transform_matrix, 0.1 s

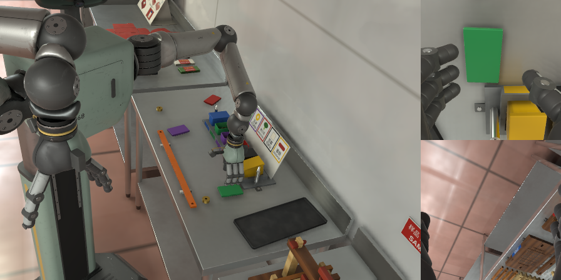R 456 -310 549, 0 0 -100, 0 100 0, 126, tips 0 -75 145, 23 74 147, 0 74 147, -23 74 147. L 337 439 84, 0 1 -100, -82 57 1, 66, tips 0 43 145, 23 -40 146, 0 -41 146, -23 -41 147. Base. Camera 961 -611 1101, -46 67 -58, 77 63 11
right matrix: -1.000 0.001 0.001 0.456 0.001 1.000 0.001 -0.310 -0.001 0.001 -1.000 0.549; gripper: 0.126; thumb: 0.000 -0.075 0.145; index: 0.023 0.074 0.147; middle: 0.000 0.074 0.147; ring: -0.023 0.074 0.147
left matrix: -0.573 -0.820 -0.003 0.337 -0.820 0.573 0.005 0.439 -0.003 0.006 -1.000 0.084; gripper: 0.066; thumb: 0.000 0.043 0.145; index: 0.023 -0.040 0.146; middle: 0.000 -0.041 0.146; ring: -0.023 -0.041 0.147
base: 0.000 0.000 0.000

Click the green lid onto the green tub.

right matrix: -1.000 0.000 0.001 0.456 0.000 1.000 0.002 -0.311 -0.001 0.002 -1.000 0.549
left matrix: -0.555 -0.832 0.001 0.344 -0.832 0.555 0.002 0.431 -0.002 0.000 -1.000 0.085; thumb: 0.000 0.042 0.145; index: 0.023 -0.041 0.147
